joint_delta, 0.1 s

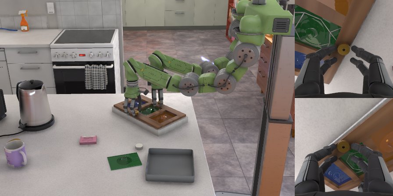R joints -23 6 55 54 116 152 34, 520 -15 64, 0 0 -100, -26 97 0, 36, tips 18 -26 147, 18 26 146, -18 26 146, -18 -26 146. L joints -8 28 37 43 52 -138 -43, 628 120 63, 0 0 -100, 24 97 0, 36, tips 19 26 147, 18 -26 147, -18 -26 147, -18 26 147. Torso joints 780. Base. Camera 229 1769 918, 17 -89 -42, -98 -19 -1

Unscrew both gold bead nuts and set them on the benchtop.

R510490503509496506778501t500500500i500500500m500500500r500500500 L492504466544523471238501t500500501i500500500m500501500r500500500
